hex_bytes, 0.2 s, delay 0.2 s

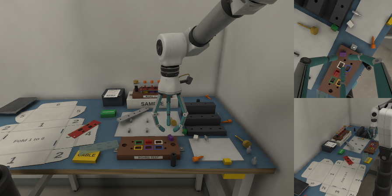R 69 355 521, 0 100 0, -8 0 -100, 34, tips 0 -24 199, 20 12 199, -20 11 199. Base. Camera 435, -2 41 91, 100 4 0

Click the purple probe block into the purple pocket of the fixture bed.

7F07FD8B58007FB81ECDD800800800800800800800800800800800800
